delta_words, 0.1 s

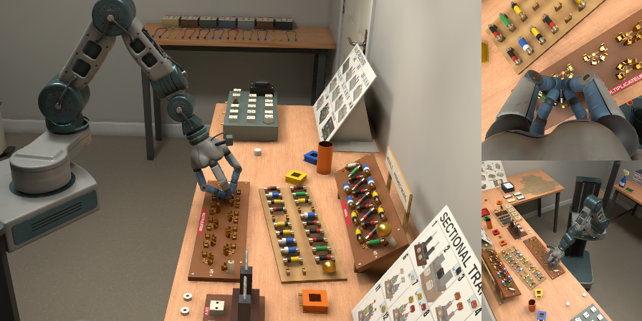R -25 747 1350, 47 86 -18, -87 44 -22, 7, tips 0 -10 153, 7 0 151, 0 16 155, -17 0 156. Base. Camera 794, 1 44 90, 100 -1 0

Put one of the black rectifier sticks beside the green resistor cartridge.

R down 2 tipaway 0 close 7t500514491i479500484m500471480r531500478 B500500500
